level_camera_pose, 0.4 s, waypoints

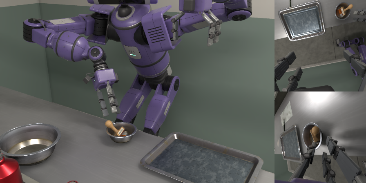R -111 533 1120, 27 78 -56, -34 62 70, 25. L 194 237 1039, 0 100 0, -83 0 56, 128. Camera 1366, -1 38 93, 100 1 0
R472633530527578444466562570025 L549559510500600500417500556128

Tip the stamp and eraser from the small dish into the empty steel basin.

R476645522527578444466562570025
